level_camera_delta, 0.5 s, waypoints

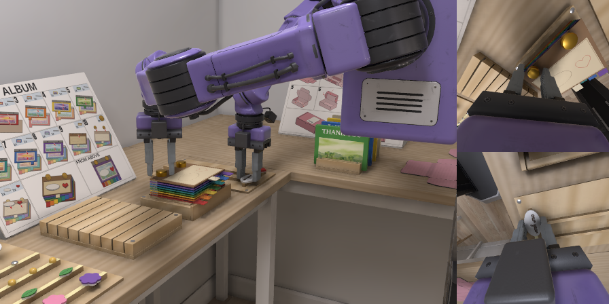R 53 400 1261, 0 100 0, -88 0 47, 32. L -145 343 1121, 0 100 0, 99 0 10, 36. Base. Camera 400, 0 26 97, 100 -1 0

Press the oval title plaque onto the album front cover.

R500455501500500500468 L500464487 B500500500
